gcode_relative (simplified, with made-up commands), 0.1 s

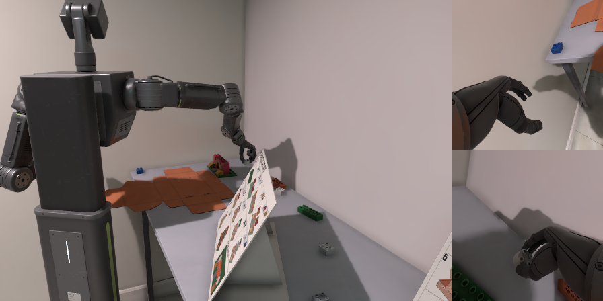R 577 -485 63, 0 0 -100, 57 -82 0, 26, tips 13 19 104, 21 56 106, 5 57 105, -8 35 48, -18 34 43. L 341 198 68, 0 0 -100, -100 0 0, 49, tips 13 -8 104, 20 -70 106, 5 -70 105, -8 -34 55, -18 -33 50. Base. Camera -1030 -655 570, 95 16 -27, 17 -99 0

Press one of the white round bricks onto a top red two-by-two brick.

T1 G91 G1 X-9.4 Y18.4 Z9.3 A0.0 B-0.1 C-1.2 S10.4
T1 M100 (thumb) 0.0 1.0 0.0
T1 M100 (middle) 0.1 -1.4 -0.3
T2 G91 G1 X0.0 Y0.0 Z0.0 A0.0 B0.0 C0.0 S49.1
